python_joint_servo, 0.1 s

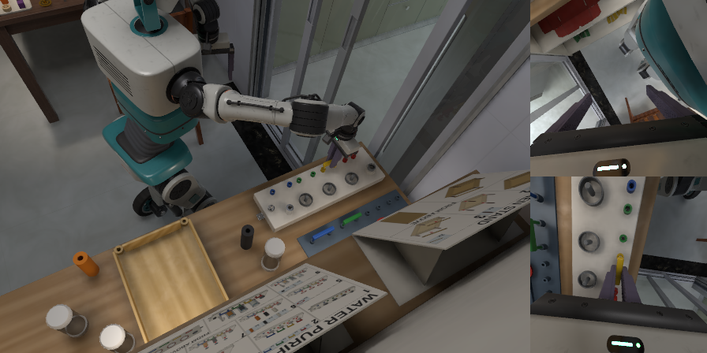R joints -39 118 4 92 -65 54 19, 403 -515 76, 0 0 -100, 26 96 0, 13. L joints 145 -2 -112 118 -41 53 -31, 241 -39 228, 0 0 -100, -84 54 0, 128. Torso joints 381. Base. Camera -361 -816 1164, 42 32 -85, 72 -69 9
right.servo_j([-0.683, 2.056, 0.067, 1.602, -1.129, 0.939, 0.338])
right.gripper.move(0.013)
left.servo_j([2.530, -0.038, -1.952, 2.064, -0.717, 0.923, -0.535])
left.gripper.move(0.128)
torso.move(0.381)
base.move(0.000, 0.000, 0.000)

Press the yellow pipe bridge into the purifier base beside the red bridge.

right.servo_j([-0.679, 2.057, 0.069, 1.601, -1.126, 0.942, 0.338])
right.gripper.move(0.000)
left.servo_j([2.531, -0.037, -1.953, 2.066, -0.717, 0.921, -0.534])
